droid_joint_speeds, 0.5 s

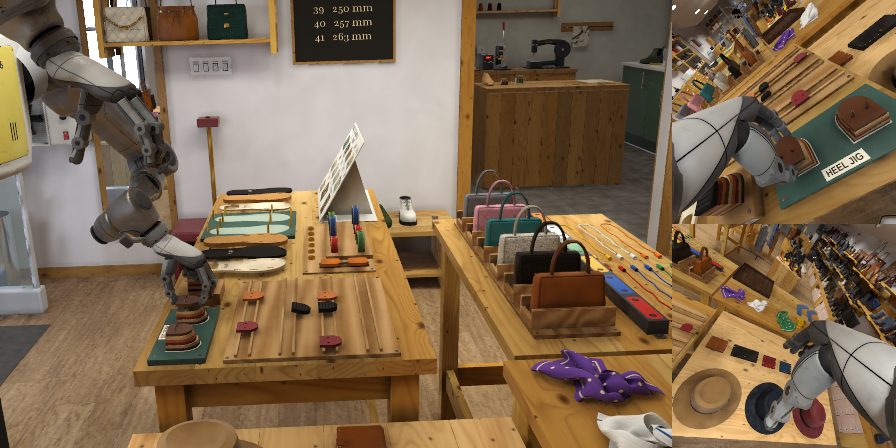R joints 59 69 -25 122 -111 99 -124, 528 -239 1337, 0 0 -100, 100 0 0, 104, tips 9 -10 133, 25 112 135, 7 113 135, -11 113 131. L joints 17 50 -78 128 -11 -88 101, 398 201 925, 0 0 -100, -97 -26 0, 45, tips 13 -19 134, 26 -80 136, 7 -81 136, -11 -47 60. Torso joints 933. Base. Camera 1045 -1108 1521, -22 93 -29, 97 22 -3

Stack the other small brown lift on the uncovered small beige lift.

[0.00, 0.00, 0.00, 0.00, 0.00, 0.00, 0.00, 0.00, 0.000, 0.000, 0.000, 0.000, 0.000, 0.000, 0.000, 0.000, 0.000, 0.000, 0.000, 0.000, -0.01, -0.01, 0.00, -0.02, -0.01, 0.02, 0.00, 0.71, 0.000, 0.000, 0.000, 0.000, 0.000, 0.000, -0.002, 0.001, -0.001, 0.000, 0.000, 0.000, 0.000, 0.000, 0.000, 0.000]
